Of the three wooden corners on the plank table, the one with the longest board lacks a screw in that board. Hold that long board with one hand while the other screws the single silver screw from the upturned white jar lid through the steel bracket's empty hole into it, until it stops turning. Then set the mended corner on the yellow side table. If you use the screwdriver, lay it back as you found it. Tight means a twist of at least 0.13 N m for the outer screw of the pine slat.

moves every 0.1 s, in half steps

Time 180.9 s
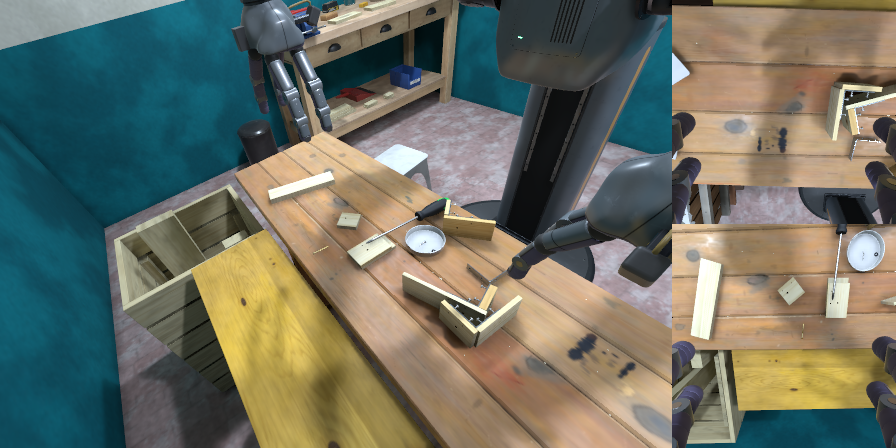C543 R470557392500600500556500417151t522413676i522587676m478587676r478413676e506507493 L559580293500600500444500583151t522588676i522412676m478412676r478588676e661530320

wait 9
R500500498t500501500i500499500m500499500r500501500 L500500502t500499500i500501500m500501500r500499500
R503506490498494498500t500509500i500491500m500491500r500509500 L494502513t500491500i500509500m500509500r500491500
R505510480497486495500t500512500i500488500m500488500r500512500 L489506523500500502500t500488500i500512500m500512500r500488500
R505512477495478495500t500511500i500489500m500489500r500511500 L488506527t500489500i500511500m500511500r500489500
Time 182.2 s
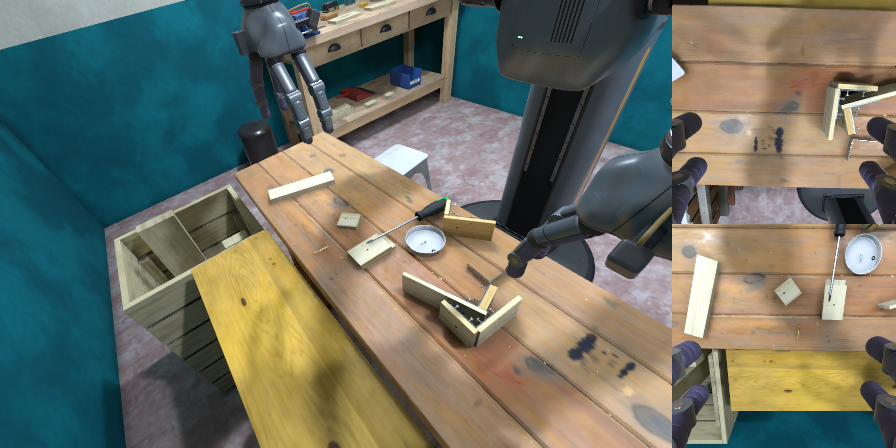C543 R470559389502600499560498420139t522421676i522579676m478579676r478421676e506508491 L558581296499600500444500583140t522579676i522421676m478421676r478579676e661530319

R507512477493474493500t500508499i500490499m500490499r500510499 L488506529498502502500t500492500i500511500m500511500r500489500
R508514475491472493500t500505500i500489500m500489500r500511500 L485508536497502504500t500495500i500511500m500511500r500489500
R506514471491472493500t500505500i500489500m500489500r500511500 L482510544t500495500i500511500m500511500r500489500
R509516469491474495500t500506500i500488500m500488500r500512500 L480510544499502504500t500494500i500511500m500511500r500489500
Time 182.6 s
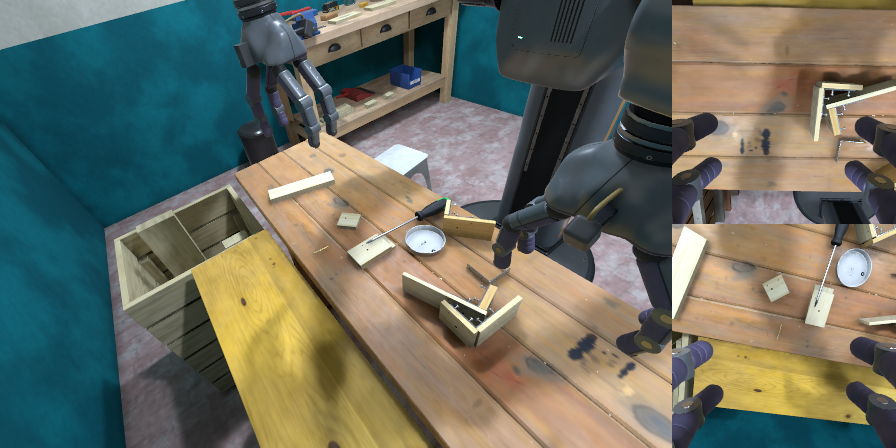C543 R472561384507600494574491433120t522429676i522568676m478568676r478432676e506512487 L555583302498600498445500583120t522571676i522432676m478432676r478568676e660530319

R509520465491474495500t500508500i500489500m500489500r500511500 L480512544497502504500t500493500i500511500m500511500r500489500
R509518465489472494500t500508500i500489500m500489500r500511500e501512478 L480510544t500492500i500511500m500511500r500489500
R509518465489472494500t500508500i500488500m500488500r500512500e503510478 L480508544499502504500t500492500i500511500m500511500r500489500
R509518465488474496500t500509500i500488500m500488500r500512500 L480510544499502504500t500491500i500512499m500512499r500488499
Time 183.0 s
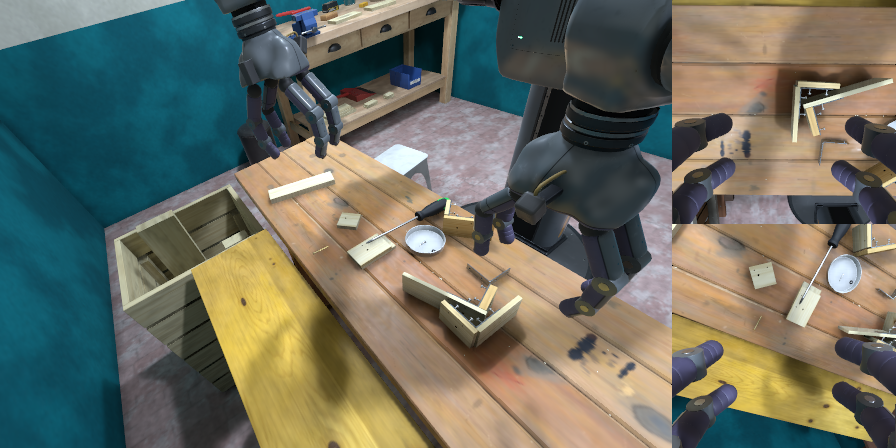C543 R474566375514598489587482454094t522439676i522553676m478553676r478447676e506515482 L550585313495600497446500584095t522561676i522447676m478447676r478553676e659531319

R509520465488474496500t500509500i500488500m500488500r500512500 L482510542499500504500t500491500i500512493m500512493r500488493
R509518465488474496500t500509500i500488500m500488500r500512500 L482510542499500504500t500491500i500512487m500512487r500488487
R509518465486474496500t500509500i500488500m500488500r500512500 L480510542498502502500t500491500i500513482m500513482r500487482
R511518465486474496500t500512500i500488500m500488500r500512500 L480510544498502502500t500489493i500511486m500511486r500489486
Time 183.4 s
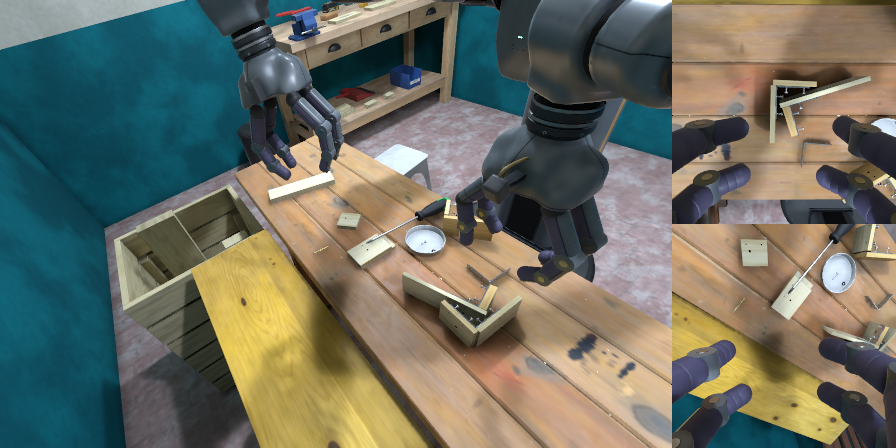C543 R477570367521596483594476474069t522450676i522538676m478538676r478462676e507520476 L546588322493600496447500585067t522550676i522464664m478464664r478536664e656532319

R509518467486474496500t500512500i500489500m500489500r500511500 L480510544499502504500t500488487i500510492m500510492r500490492
R509518465486474498500t500512500i500494500m500494500r500506500 L482510544499502504500t500488483i500509498m500509498r500491498e488494500
R509518463486474498500t500512500i500496500m500496500r500504500 L482510544497502504500t500488486i500506499m500506499r500494499
R511520463484474498500t500504500 L480510544t500490492i500505500m500505500r500495500
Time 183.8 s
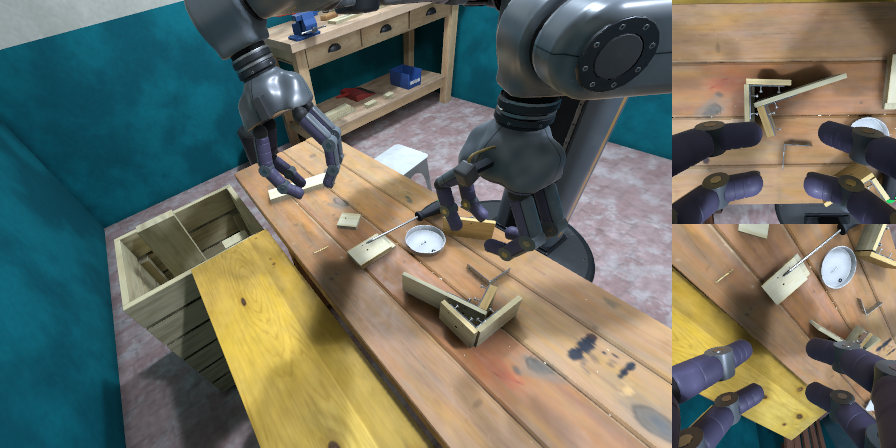C543 R479574359527594479596472497044t522465676i522529676m478529676r478471676e509524470 L541590332490599494448500585040t522534659i522475656m478475656r478525656e652531319

R509520465484474500500t500506498i500488497m500488497r500512497 L480512544500500502500t500493497i500503500m500503500r500497500
R507520467484476500500t500504500i500499500m500499500r500501500e510512475 L480510544499500504500t500495499
R511518465484476500500t500507499i500492498m500492498r500508498 L482510544497502504500t500495500
R511518465484476500500t500514496i500484494m500484494r500516494 L482510544497502504500
